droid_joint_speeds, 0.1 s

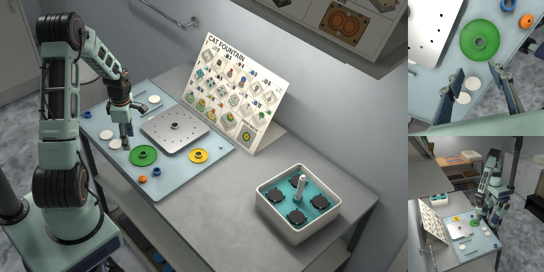R joints -49 41 -11 110 14 30 74, 380 299 71, 0 -1 -100, -71 -70 1, 59. Torso joints 416. Base. Camera -137 -694 1205, 46 52 -72, 74 -67 -1

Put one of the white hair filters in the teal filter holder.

[-0.48, 0.18, -0.12, -0.27, 0.06, 0.11, 0.54, 0.57, 0.000, 0.000, 0.000, 0.00]
